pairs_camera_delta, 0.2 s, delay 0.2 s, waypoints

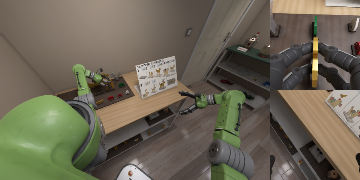R 329 90 670, -70 20 68, 19 -87 45, 126, tips 18 -74 147, 18 74 147, -18 74 147, -18 -74 147. L -240 -69 865, 63 28 72, 44 64 -63, 0, tips 19 8 146, 18 -8 146, -18 -8 146, -18 8 146. Base. Head 33 45. Camera 680, 0 -70 -71

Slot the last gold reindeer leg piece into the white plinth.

R: position x=+0 y=+0 z=+0 rotation rx=+0.1 ry=+0.0 rz=+0.0 | L: position x=-20 y=-28 z=-43 rotation rx=-0.1 ry=-6.6 rz=-6.5 grip=-1 thumb thumb_x=+0 thumb_y=-16 thumb_z=-9 index index_x=+0 index_y=+25 index_z=-14 middle middle_x=+0 middle_y=+22 middle_z=-12 ring ring_x=+0 ring_y=-24 ring_z=-13 | base forward=+0 left=+0 turn_left=+0.0
